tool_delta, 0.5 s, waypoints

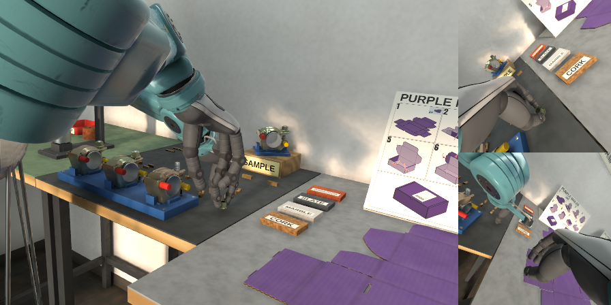R -18 188 548, 0 100 1, 82 -1 58, 16, tips 15 31 124, 21 62 125, 4 63 125. L 4 306 762, 0 100 0, -62 0 -79, 4, tips 15 -33 124, 16 -59 125, 6 -44 70. Base. Camera 335, 1 25 97, 100 -6 0

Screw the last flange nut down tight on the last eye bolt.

R500500500500500500501t500500500i500500500m500500500 L469507412501500499496t502485495i503514495m500500496
